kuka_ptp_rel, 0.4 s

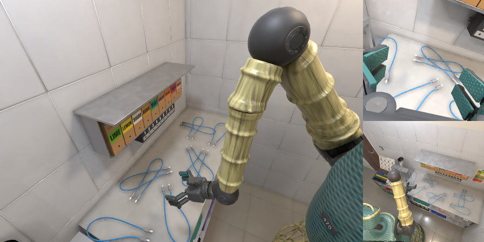R joints 140 -7 15 135 -137 -63 -8, 678 -177 270, 81 -36 -45, -41 -91 0, 112. Torso joints 781. Base. Camera 622 256 919, 4 -82 -57, -100 -3 -2

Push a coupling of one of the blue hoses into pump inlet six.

PTP_REL {A1 -0.06, A2 -0.07, A3 0.04, A4 -0.13, A5 0.09, A6 0.04, A7 -0.05}
SET_base({forward 0.0, left 0.0, turn_left -11.43})
